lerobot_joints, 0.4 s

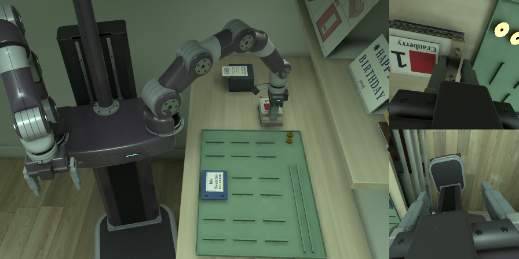R joints -14 -7 12 119 0 56 14, 326 -123 309, 0 0 -100, 0 -100 0, 94. L joints 109 50 18 74 0 39 -31, -98 640 59, 0 -1 -100, 98 -21 0, 28. Torso joints 721. Base. Camera 1040 132 1122, -72 12 -69, 18 98 -3
{"right_j1.pos": -13.6, "right_j2.pos": -6.7, "right_j3.pos": 12.3, "right_j4.pos": 118.9, "right_j5.pos": 0.0, "right_j6.pos": 55.5, "right_j7.pos": 13.5, "right_grip.pos": 100, "left_j1.pos": 109.2, "left_j2.pos": 50.2, "left_j3.pos": 17.8, "left_j4.pos": 73.5, "left_j5.pos": -0.1, "left_j6.pos": 38.9, "left_j7.pos": -31.4, "left_grip.pos": 30, "t1.pos": 721.1, "forward.pos": 0.0, "left.pos": 0.0, "turn_left.pos": 0.0}

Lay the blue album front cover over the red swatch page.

{"right_j1.pos": -13.5, "right_j2.pos": -6.7, "right_j3.pos": 12.3, "right_j4.pos": 118.9, "right_j5.pos": 0.1, "right_j6.pos": 55.5, "right_j7.pos": 13.4, "right_grip.pos": 100, "left_j1.pos": 109.2, "left_j2.pos": 49.2, "left_j3.pos": 17.6, "left_j4.pos": 74.1, "left_j5.pos": -0.3, "left_j6.pos": 39.6, "left_j7.pos": -31.3, "left_grip.pos": 30, "t1.pos": 721.1, "forward.pos": -0.3, "left.pos": 0.0, "turn_left.pos": 0.0}
